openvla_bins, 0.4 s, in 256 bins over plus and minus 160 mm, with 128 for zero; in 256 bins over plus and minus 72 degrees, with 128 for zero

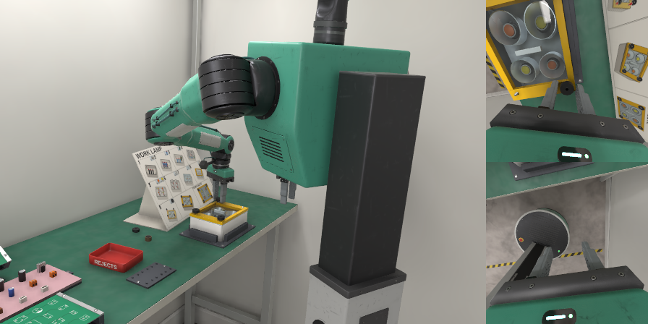R 147 117 1434, -6 97 24, 49 -19 85, 56. L -90 134 1649, -6 97 25, -64 -23 74, 34. Base. Camera 635, 6 -97 -24

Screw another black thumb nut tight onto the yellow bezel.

128 128 128 128 128 128 129 128 128 128 127 147 133 0 128 128 128
